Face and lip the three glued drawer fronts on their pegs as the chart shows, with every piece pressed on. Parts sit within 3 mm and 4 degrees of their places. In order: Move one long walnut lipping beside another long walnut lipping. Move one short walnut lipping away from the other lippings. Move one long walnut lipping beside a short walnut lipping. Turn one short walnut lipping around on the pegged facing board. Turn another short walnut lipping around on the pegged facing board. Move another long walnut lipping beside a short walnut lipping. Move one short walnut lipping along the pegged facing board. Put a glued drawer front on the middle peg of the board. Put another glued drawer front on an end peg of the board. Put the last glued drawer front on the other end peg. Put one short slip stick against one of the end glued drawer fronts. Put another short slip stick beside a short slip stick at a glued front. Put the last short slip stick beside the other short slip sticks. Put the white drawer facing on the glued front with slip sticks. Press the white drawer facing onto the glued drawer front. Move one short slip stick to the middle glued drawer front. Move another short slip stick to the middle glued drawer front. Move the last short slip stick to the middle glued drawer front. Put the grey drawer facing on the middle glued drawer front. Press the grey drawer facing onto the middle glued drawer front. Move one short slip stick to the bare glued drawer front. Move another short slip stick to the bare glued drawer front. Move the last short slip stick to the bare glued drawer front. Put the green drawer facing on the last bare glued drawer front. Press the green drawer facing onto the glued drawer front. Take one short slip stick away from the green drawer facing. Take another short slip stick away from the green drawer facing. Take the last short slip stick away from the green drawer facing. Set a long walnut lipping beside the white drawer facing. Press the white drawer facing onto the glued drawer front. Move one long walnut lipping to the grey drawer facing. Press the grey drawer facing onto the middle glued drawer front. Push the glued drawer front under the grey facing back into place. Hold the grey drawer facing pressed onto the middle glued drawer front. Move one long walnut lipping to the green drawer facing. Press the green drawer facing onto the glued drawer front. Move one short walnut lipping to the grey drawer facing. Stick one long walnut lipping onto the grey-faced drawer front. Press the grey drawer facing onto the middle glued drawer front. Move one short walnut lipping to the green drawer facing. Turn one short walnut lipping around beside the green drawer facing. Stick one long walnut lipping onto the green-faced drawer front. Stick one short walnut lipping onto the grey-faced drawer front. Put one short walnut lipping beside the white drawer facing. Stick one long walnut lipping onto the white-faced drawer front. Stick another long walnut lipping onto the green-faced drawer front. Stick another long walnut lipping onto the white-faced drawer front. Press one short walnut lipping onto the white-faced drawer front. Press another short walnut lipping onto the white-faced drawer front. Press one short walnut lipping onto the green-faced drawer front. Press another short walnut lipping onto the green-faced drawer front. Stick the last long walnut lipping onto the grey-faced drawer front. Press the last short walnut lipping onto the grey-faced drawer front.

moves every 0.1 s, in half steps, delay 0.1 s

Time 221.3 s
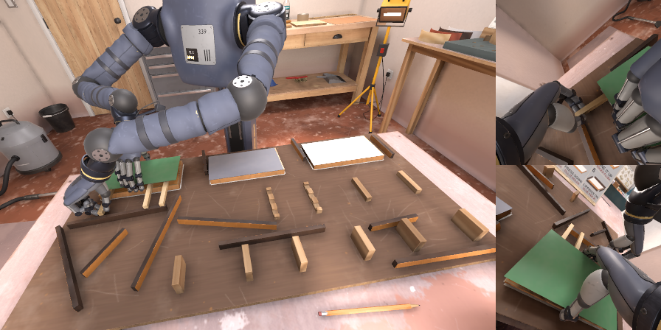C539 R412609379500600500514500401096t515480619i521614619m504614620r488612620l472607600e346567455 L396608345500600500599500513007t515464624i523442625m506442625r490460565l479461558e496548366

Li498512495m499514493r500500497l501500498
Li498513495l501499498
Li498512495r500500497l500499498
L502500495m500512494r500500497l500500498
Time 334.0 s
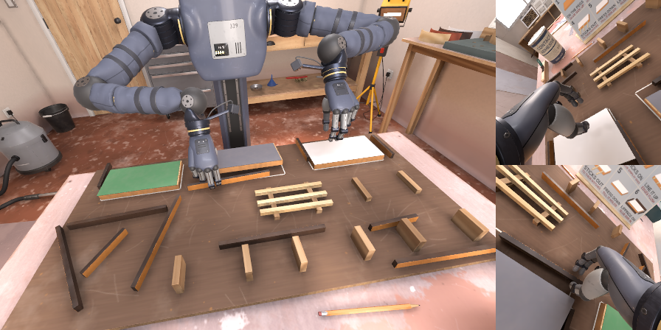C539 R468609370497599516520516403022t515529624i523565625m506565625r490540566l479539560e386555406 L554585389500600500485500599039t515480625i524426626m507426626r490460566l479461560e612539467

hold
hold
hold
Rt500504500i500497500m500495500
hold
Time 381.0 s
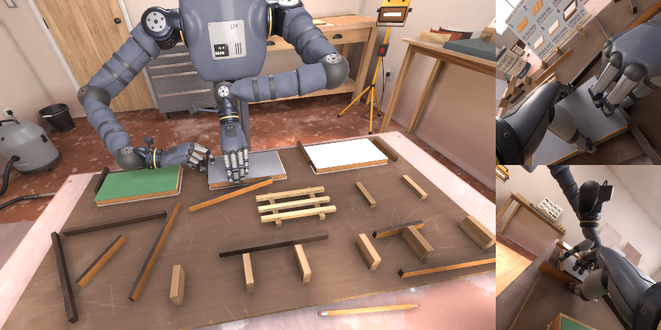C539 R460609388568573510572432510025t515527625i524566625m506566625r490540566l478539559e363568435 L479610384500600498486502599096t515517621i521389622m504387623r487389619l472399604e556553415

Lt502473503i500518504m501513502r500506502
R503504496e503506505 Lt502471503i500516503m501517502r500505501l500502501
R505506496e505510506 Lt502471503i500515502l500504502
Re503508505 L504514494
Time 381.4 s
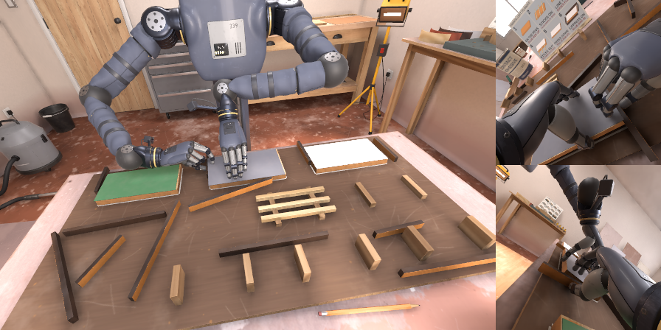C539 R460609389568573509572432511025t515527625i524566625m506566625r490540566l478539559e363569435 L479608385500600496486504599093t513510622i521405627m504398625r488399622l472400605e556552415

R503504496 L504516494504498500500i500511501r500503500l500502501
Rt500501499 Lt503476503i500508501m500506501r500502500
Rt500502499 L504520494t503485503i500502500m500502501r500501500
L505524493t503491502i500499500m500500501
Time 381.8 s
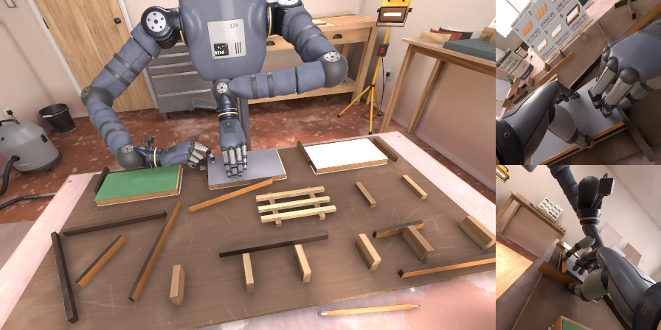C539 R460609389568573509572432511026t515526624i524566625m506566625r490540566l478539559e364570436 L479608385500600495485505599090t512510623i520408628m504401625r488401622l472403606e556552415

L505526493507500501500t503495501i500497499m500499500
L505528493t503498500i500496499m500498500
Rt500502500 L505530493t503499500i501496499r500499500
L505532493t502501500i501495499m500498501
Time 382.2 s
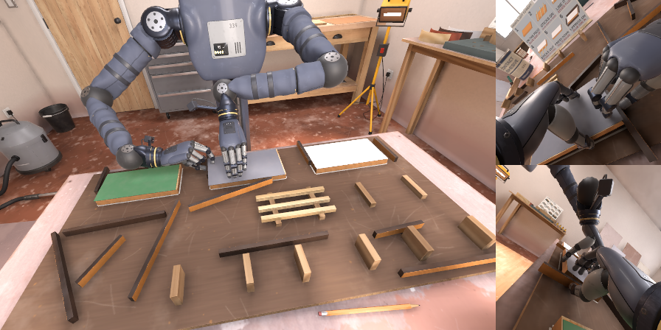C539 R460609389568573509572432511025t515527624i524566625m506566625r490540566l478539559e364570436 L479608385500600495486505599092t513511622i520406628m504401625r488401622l472403606e556552415

L505534493t502498501i501496499
Rt501502500 L507536492t502488502i501502500m501501501
L507536492t501475503i501509501m501505501r500502500
Rt501502500 L507538492513500500500t501480503i501507501m501504501r500501500
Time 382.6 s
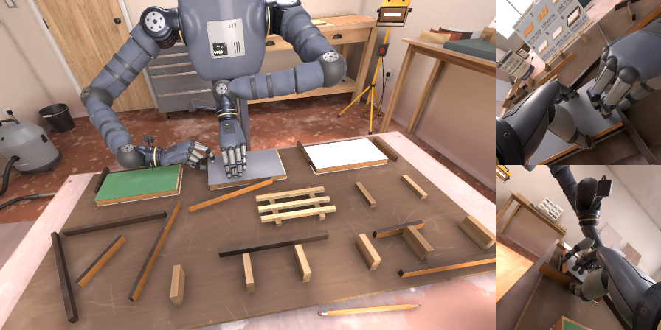C539 R460609389568573509572432511025t515527624i524566625m506566625r490540566l478539559e364570436 L478609385500600493485507599094t514511623i519404627m503400624r488400622l472403606e556553415

Rt501502500 L509540491t501489502i501504501m501503502
L511542490t502494501i502502500m501502501
L511544490t502498500i502500500m502501501
Lt502500500i502499500r500499500
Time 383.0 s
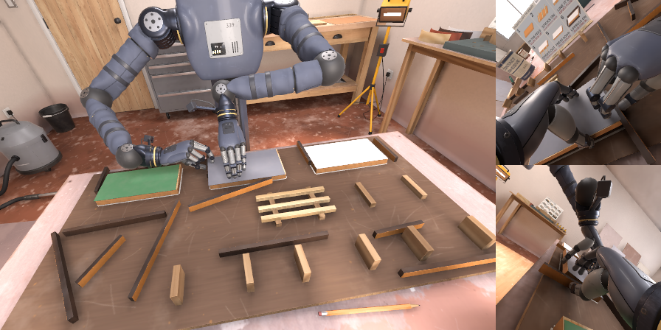C539 R460608390568573509572432511024t515528624i524566625m506566625r490540566l478539559e365570435 L478609385501600493485507599094t513510623i519403626m502398624r488401622l472403606e557553415

L511544490t502502499i502498500m502500501
L511544490t501503499r500498499
Lt501499500i502500500
L512542492t501488503i502506501m501504502r500501500
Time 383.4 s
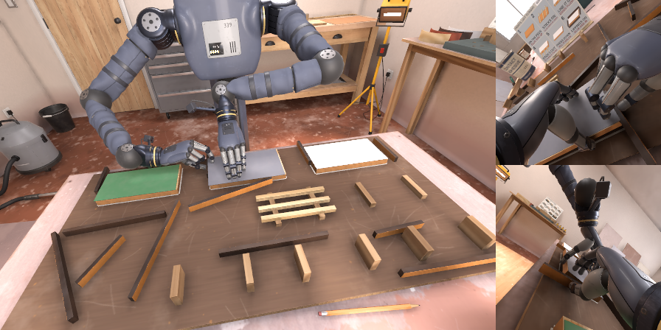C539 R460608390568573509572432511024t515528624i524566625m506566625r490540566l478539559e366571434 L478609385501600492485508599096t515513622i519402626m503398623r488400622l472403606e559553416

Rt500501500 Lt501476504i501512502m501507503r500504501
R505508491t499501500 Lt501470503i501515502m501509502r500505501
Lt501470503
Lt501467505i501521500m501516502l500506503
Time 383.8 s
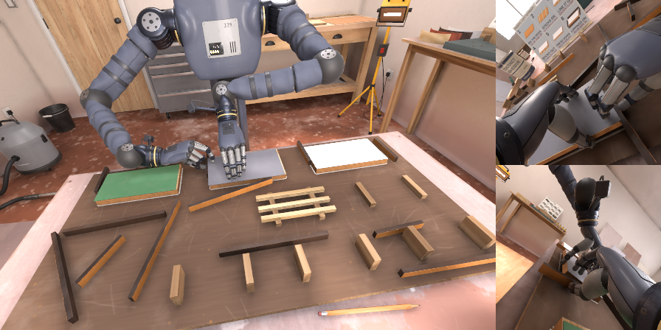C539 R460608389568573509572432511024t516527625i524566625m506566625r490540566l478539559e366571434 L478609385500600492485508599096t515510623i519402626m503397624r488404622l472403606e559553416

Rt499501499 Lt500476505i502516501m501512502
L511536490t500484504i502506500m501506501r500493498l500498499
L510530493t500499500i502489496m501491497r500487496l499482490
L510524493t501513493i502479491m501482493r500476490l500478487
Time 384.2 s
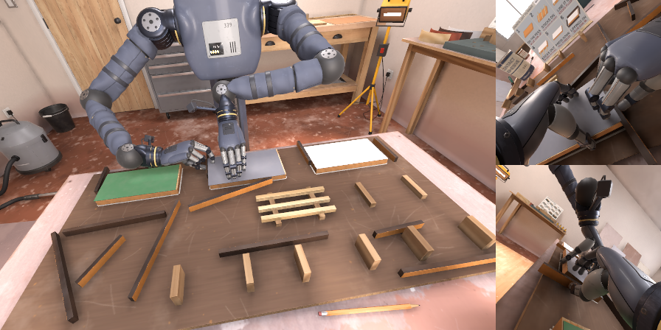C539 R460609389568573509572432511025t515527624i524566625m506566625r490540566l478539559e366571434 L478609385500600493485507599096t515513623i520402625m503398623r488401622l472405607e559553416

L510518493t500517491i501480491m501482493
L508508494t500517489i501482490m500484493r500488494e474490488
L504496498t498507495i500488492m500494497r500495498l500495495
R498502501 L498492501t500500499i500496498m500499500
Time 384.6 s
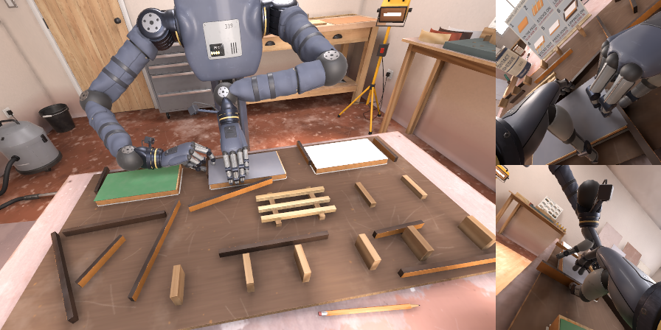C539 R461609388567573510573432510025t515527624i524566625m506566625r490540566l478539559e366571434 L480610384500600498485502599096t515529613i521379614m504378615r488380613l472386595e560553416

R495502503t499503500 L494492501i500502501
R490504503 L490492503502500499500i500504503l499497497
R488504503t498505500 L488492503
R491504504 Li500501501
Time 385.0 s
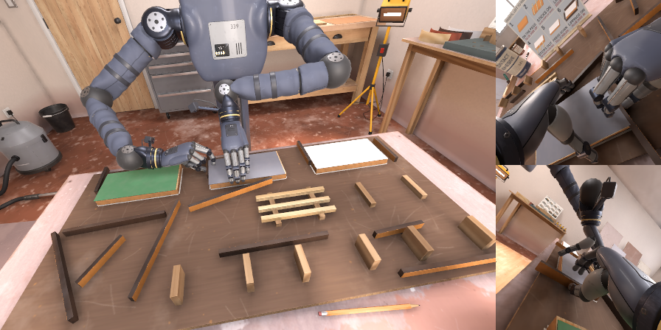C539 R460609388567573510573432510025t515526624i524566625m506566625r490540566l478539559e364570436 L480608384499600500485500599096t515528614i521378614m504378616r488378612l472385594e557552415

Rt500501500
Rt500499500
Rt501498500
hold
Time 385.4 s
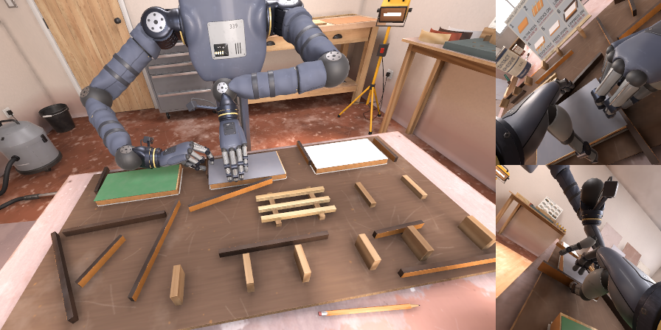C539 R460609388568573510572432510023t514529624i524566625m506566625r490540566l478539559e363570436 L479608384500600500485500599096t515527614i521379615m504378616r488378612l472384594e556551414

hold
hold
hold
R496500497 L500486500t500494504i500509506m500509506r500509506l500508506
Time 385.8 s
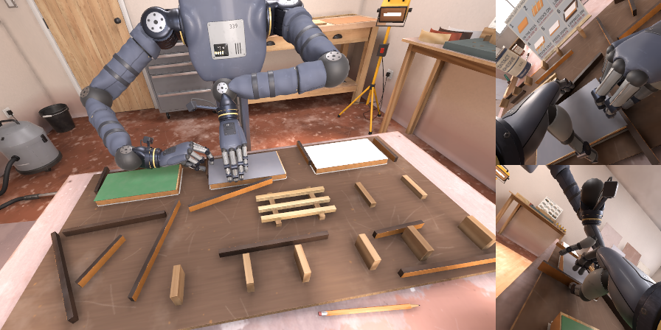C539 R459609388568573510572432510024t515527624i524566625m506566625r490540566l478539559e363570436 L479608384500600500485500599096t515527614i521379615m504378616r488378612l472384594e556551414

R488494497 L498470501497500499500t500488507i500513508m500513508r500513508l500511509
R483480497 L492474506493502499500i500513508m500513508r500513508l500511508
R479470499 L486486509488504499500t500492504i500512506m500513504r500513504l500511506
R464472495 L485494510486504498500t500496503i500512504m500512502r500512502l500509505
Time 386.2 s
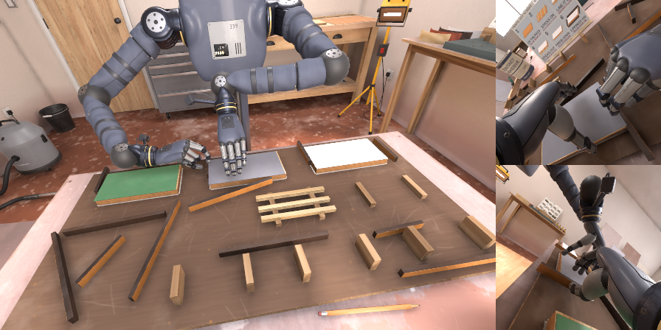C539 R457606388568573510572432510024t515527624i524567625m506566625r490540566l478539559e362568437 L478603385500600496486504599096t515517620i521391623m504391624r488391620l472396602e556550414

R449480491 L485498510484504499500t500496502i500511502m500511501r500511501
R444488490 L484500508484504499500t500490503i500511500m500513500r500513500l500502501
R450494493e487492515 L483500511486504498500t500486502i500509499m500505500r500505500l500503501e479492493
R471500496 L485498510486504498500t500484502i500504500m500505500r500505500l500504502
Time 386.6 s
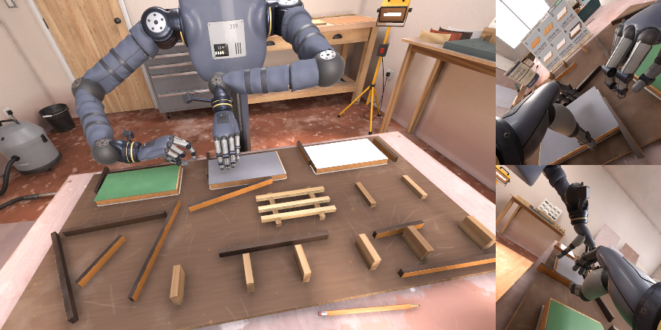C539 R446601386568573509572432510024t515527624i524567625m506566625r490540566l478539559e358564439 L474602387501599484489516598089t515510623i521406625m504406625r488406622l472404607e552550413

L485498510486504498500t500490500i500503500m500503500r500503500l500503501
L485498510486504498500t500501500i500503500m500502500
L485498510484504499500t500493501i500508500m500506500
L485498510485504501500t500498500i500502500m500501500
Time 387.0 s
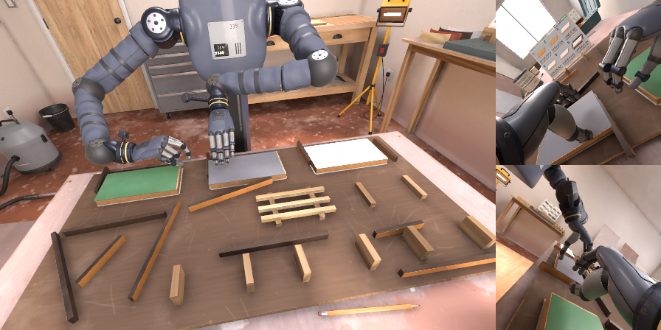C539 R444601386568573510572432510024t515527624i524567625m506566625r490540566l478539559e357564441 L470600388502596473493527596074t515499625i521411625m504410625r488410621l472408608e547549412

L485500510487504500500t500486500i500505501m500503500
L485500510486504498500t500505499i500496500m500498500
L486498507484504499500t500503499l500501501
L484498508485504501500
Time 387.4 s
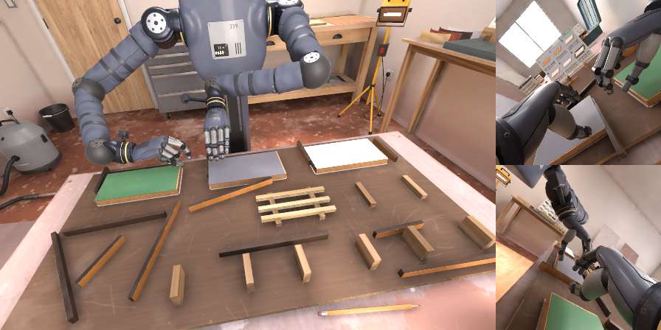C539 R444601386568573510572432510024t515527624i524567625m506566625r490540566l478539559e357564441 L467599390502593462496538593065t515493625i521414626m504412625r488410621l472408608e543550411

L485500510485504501500l500501500
L486502509487504500500
L488506508487504500500l500498499e484510503
L491514504e492520506
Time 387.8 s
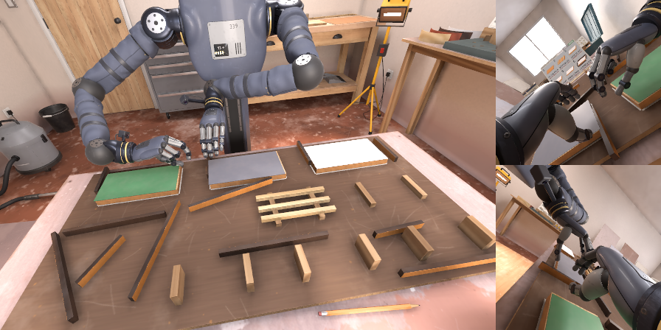C539 R443601386568573510572432510024t515527624i524567625m506566625r490540566l478539559e357564441 L463599391500588452498548588070t515496624i521411625m504410625r488410621l473412610e538551411

L496520502e500526509
L502524499498500501500e505526511
L502524499e505524511
L502524499500500500500e505524511
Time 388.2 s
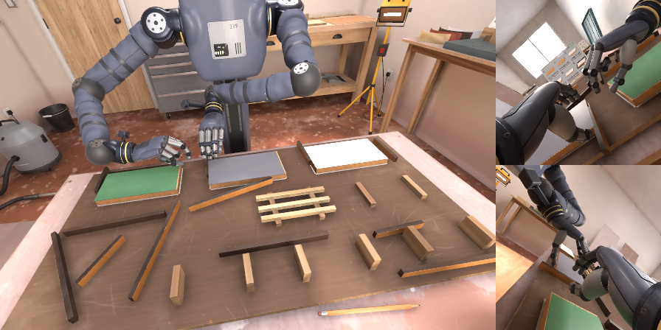C539 R443601386568573510572432510024t515527624i524567625m506566625r490540566l478539559e357564441 L463603392500586450499550586070t515496624i521411625m504410625r488410621l473412610e537557413

R500502500 L501522502e504522509
L502514499e503512505
L502506499
hold
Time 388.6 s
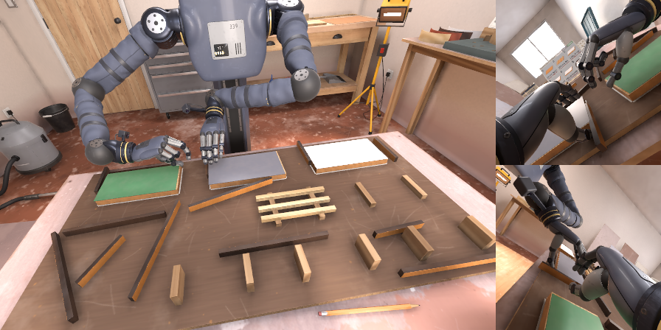C539 R443601386568573510572432510024t515527624i524567625m506566625r490540566l478539559e357564441 L463606392500587450499550587070t515496624i521411625m504410625r488410621l473412610e538561415

R502502499
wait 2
L502504495
L504504489
L503502488
L502502490
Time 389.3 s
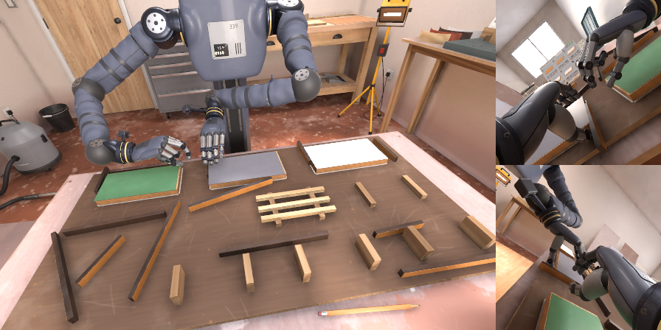C539 R443601386568573510572432510024t515527624i524567625m506566625r490540566l478539559e357564441 L463606391500587450499550587070t515496624i521411625m504410625r488410621l473412610e539561415

L501502493
L502502495
L504504494t500499500
L504506494
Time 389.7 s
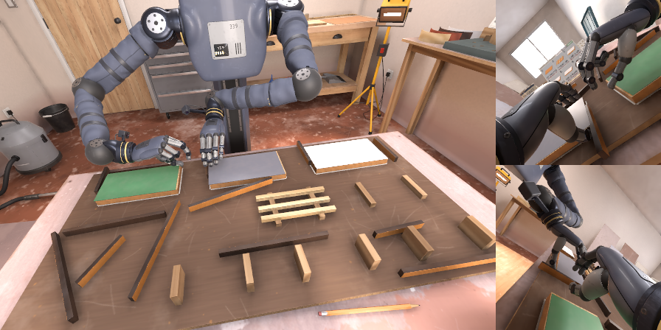C539 R443601386568573510572432510024t515527624i524567625m506566625r490540566l478539559e357564441 L463606389500587450499550587071t515497624i521411625m504410625r488410621l473412610e539561415

L502508495
L502508495t499496500
L502508495
L502510495t499495501
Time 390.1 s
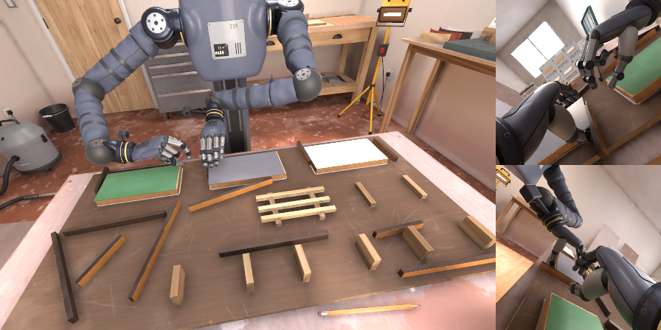C539 R443601386568573510572432510024t515527624i524567625m506566625r490540566l478539559e357564441 L463607389500587450499550587073t515499624i521411625m504410625r488410621l473412610e540561415

L503510492t499494501
L505512491t500494501
L505514491t500493501
L506516490
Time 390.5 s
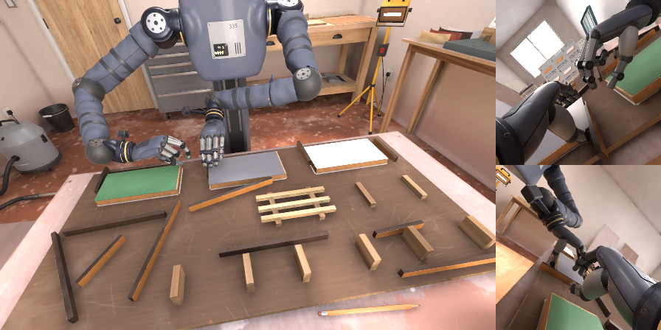C539 R443601386568573509572432510024t515527624i524567625m506566625r490540566l478539559e357564441 L463607389500587451499549587073t514499624i521411625m504410625r488410621l473412610e540561415

L507518488t501492501
L508520485
Lt503492500
hold
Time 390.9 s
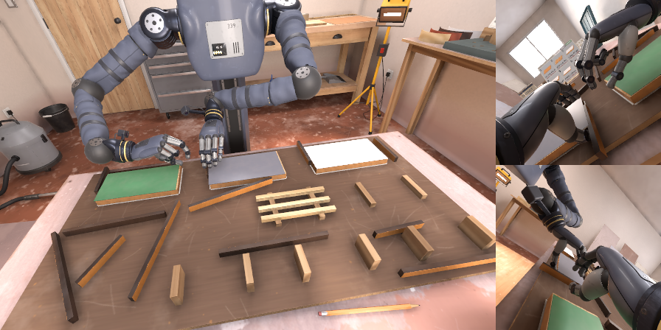C539 R443601387568573509572431511024t515527624i524567625m506566625r490540566l478539559e357564440 L462607389500587451499549587072t512497624i521411625m504410625r488410621l473412609e541561415

Lt505492501
hold
Lt506492501
Lt506492501
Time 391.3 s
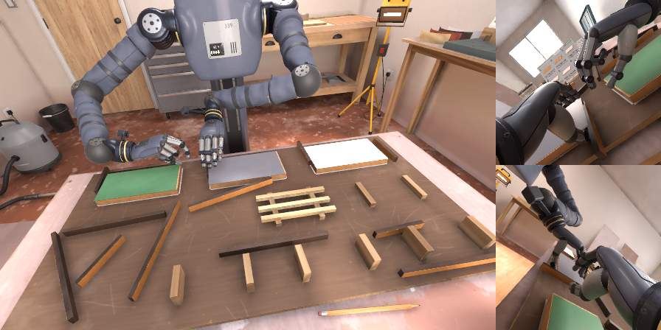C539 R443601387568573509572431511024t515527624i524567625m506566625r490540566l478539559e358565439 L462607389500588452499548588071t512497624i521411625m504410625r488410621l473412609e543561416

Lt506492501
Lt506492501
L506516486t505491501
L505514491t505491501
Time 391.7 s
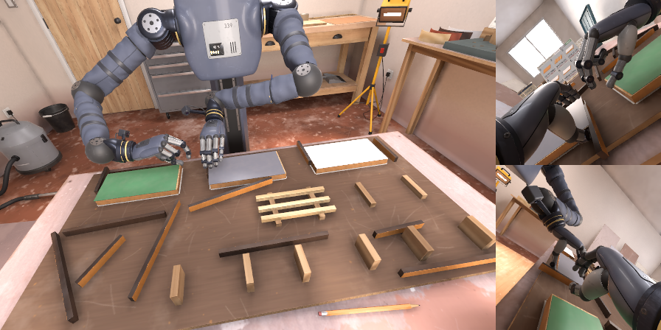C539 R444601387568573509572432511024t515527624i524567625m506566625r490540566l478539559e359565439 L463607389499588452499548588071t515497624i521411625m504410625r488410621l473412609e544561416

L504510498
L502506504t504490501
L499500507e461500497
L496494506t501493500e462494494
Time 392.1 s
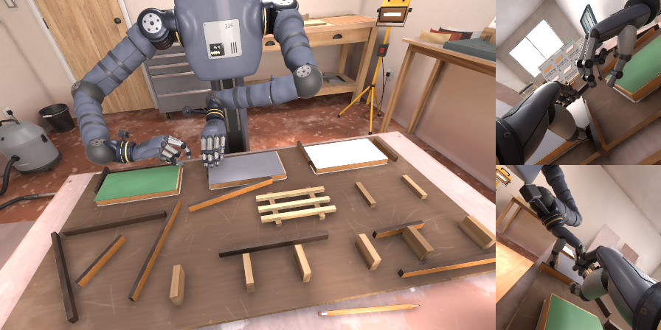C539 R444601386568573509572432510024t515527624i524567625m506566625r490540566l478539559e358565439 L463607390500587451499549587069t518494625i521411625m504410625r488410621l473412609e544561416

L495488504t500495500
L496490500t499497500
L496492495t498498500
L496498493t497499500
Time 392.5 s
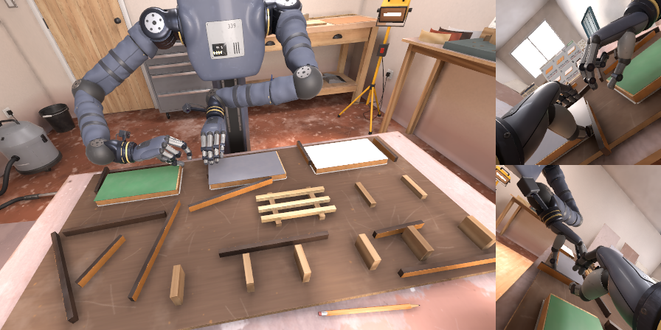C539 R444601386567573510573432510024t515527624i524567625m506566625r490540566l478539559e358564440 L463605390499587450499550587066t519491625i521411625m504410625r488410621l473412609e541560415

L495502494
L495506494t496497500
L500508491t496497500
L504508489
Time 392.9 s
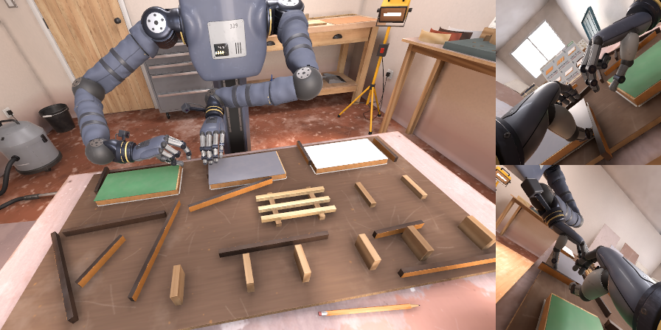C539 R443601386568573510572432510024t515527624i524567625m506566625r490540566l478539559e357564441 L463605390500587450499550587069t516495625i521411625m504410625r488410621l473411609e539560415

L507510488
L509512487
L509512487t500495500
L511512486
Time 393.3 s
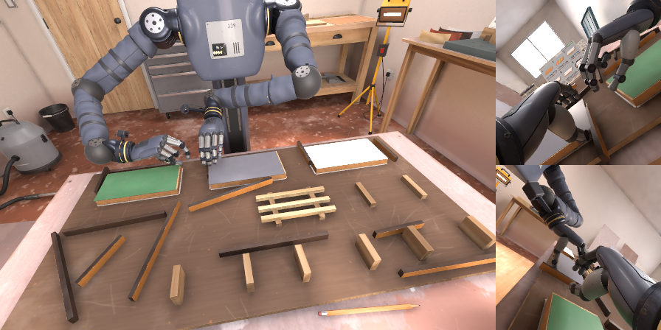C539 R443601386568573509572431511024t515527624i524567625m506566625r490540566l478539559e357564440 L462605389500587450499550587072t514498624i521411625m504410625r488410621l473411609e541560415

L510514484t501493500
L510516484t501492500
L511518486t501490500
L513518485t501489500
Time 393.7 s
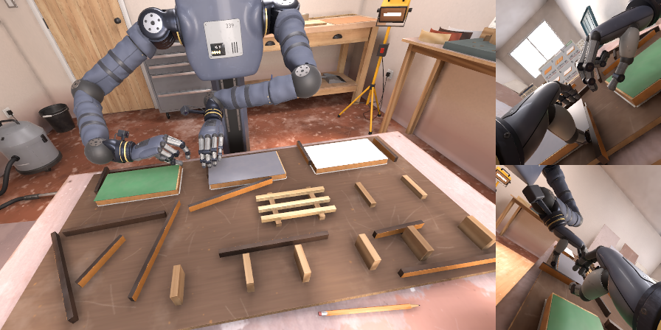C539 R443601387568573509572432511024t515527624i524567625m506566625r490540566l478539559e358564440 L462606388500587451499549587074t514500624i521411625m504410625r488410621l473411609e542560415

L512518483t501489501
L511518481t501489501
Lt501489501
L513520480t502488501
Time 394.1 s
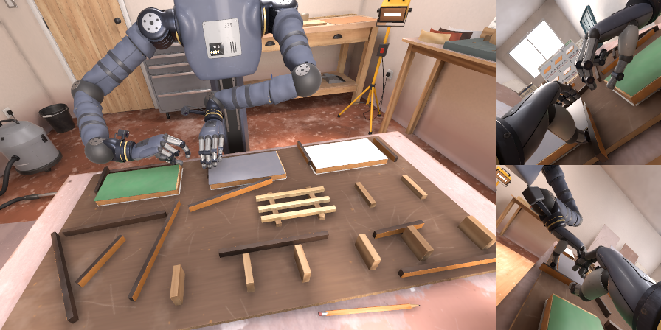C539 R443601387568573509572432511024t515527624i524567625m506566625r490540566l478539559e359565439 L462607388500587451499549587073t514499624i521411625m504410625r488410621l473411609e544561416

Lt502487501
hold
Lt501486501
L509518482
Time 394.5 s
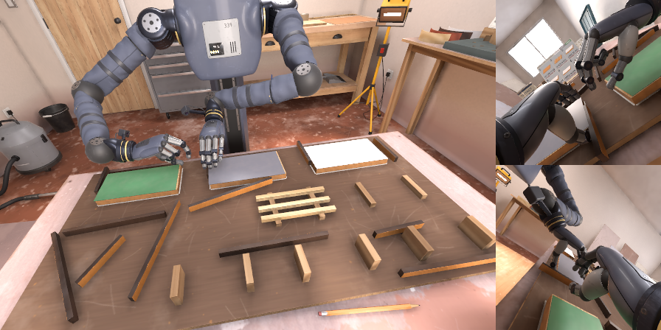C539 R443601387568573509572432511024t515527624i524567625m506566625r490540566l478539559e359565439 L462607388499588452499548588073t515499624i521411625m504410625r488410621l473411609e544561416

L509516487t501485501
L509514491t501484501
L506510495
L505506497t500485501e462498496
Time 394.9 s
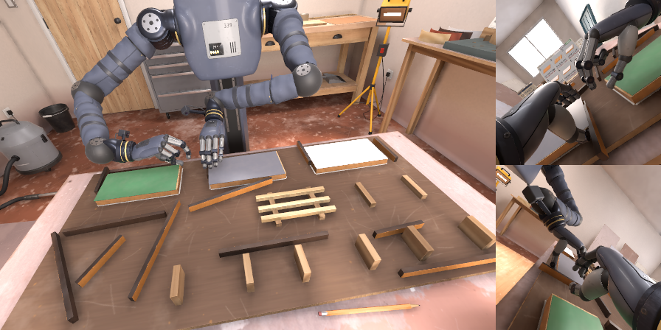C539 R443601386568573509572432511024t515527624i524567625m506566625r490540566l478539559e359565439 L462607389499588452499548588071t516497624i521411625m504410625r488410621l473411609e544561416

L504504500
L504502503
L503498505t499489500
L503492505t499491500
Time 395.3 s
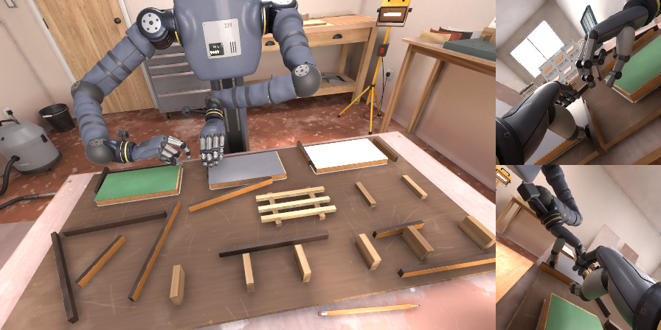C539 R443601386568573509572432510024t515527624i524567625m506566625r490540566l478539559e359565439 L463607390500587451499549587066t516492625i521411625m504410625r488410621l473410609e543561416

L501476502t499494499
L502460499t499497499
L512454501504500498500t499501499e484472486
L528456502508500498500t499509500
